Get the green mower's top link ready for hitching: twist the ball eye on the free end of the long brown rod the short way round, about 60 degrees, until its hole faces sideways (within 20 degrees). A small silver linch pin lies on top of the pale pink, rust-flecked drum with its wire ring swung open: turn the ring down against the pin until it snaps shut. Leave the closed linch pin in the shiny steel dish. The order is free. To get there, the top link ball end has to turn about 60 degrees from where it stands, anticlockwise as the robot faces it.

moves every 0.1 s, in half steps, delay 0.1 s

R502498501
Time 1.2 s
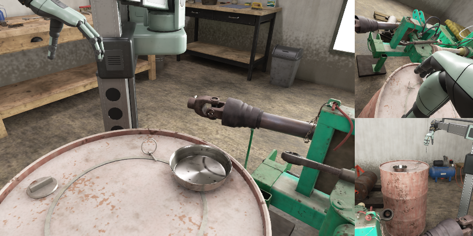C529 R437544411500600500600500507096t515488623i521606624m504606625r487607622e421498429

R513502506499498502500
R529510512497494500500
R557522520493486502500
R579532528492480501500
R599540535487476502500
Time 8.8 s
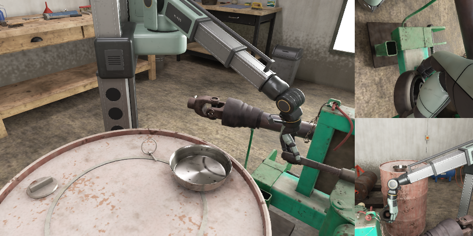C529 R611650446525576440509560579074t515503624i521593625m503593625r487588622e584585471

R503504508462500526500
R503504508461500524500t503546492r500497500
R503506508461500524500r500499500
R503506508462500523500
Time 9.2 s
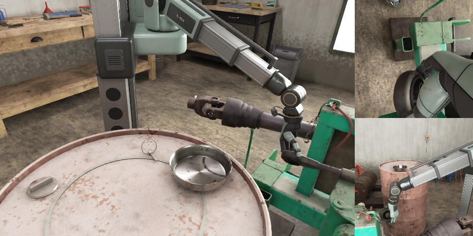C529 R611650446515563424499577564074t515503624i521593625m503593625r487587622e590587482

R503506508461500524500r501496500
R503506508461500524500
R503506505461500524500
R503508505462500523500
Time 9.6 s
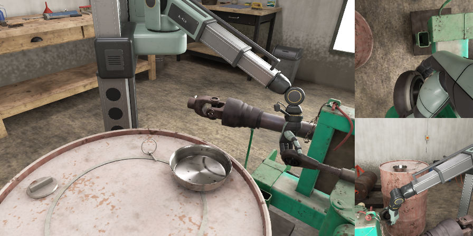C529 R611651446507546412487588545074t515503624i521593625m504593625r488587622e596592492

R503508505464500524500
R503506505465500523500
R503506505469500518500
R502504504475500513500
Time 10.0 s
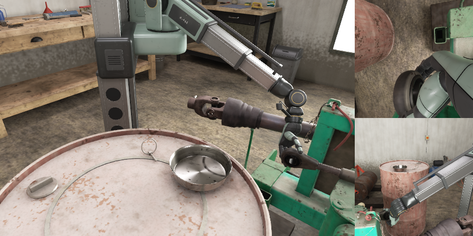C529 R611651446503528404476593526074t516503624i521593625m504593625r488587622e601600500

R502504504484500510500
R502502504490500505500
hold
hold
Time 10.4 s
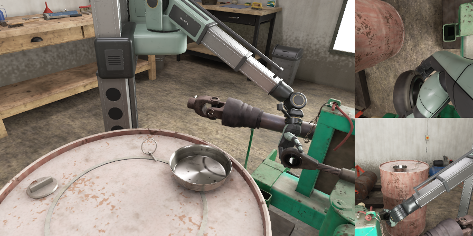C529 R611651446501521402472594520074t516503624i521593625m504593625r488587622e603603502

hold
R500498500500500500500
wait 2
R502500501
Rt501528498i499482500m500491499r500497500
Rt500505500i500497500m500498500r500499500
Rt500499500i500501500m500501500r500501500
hold
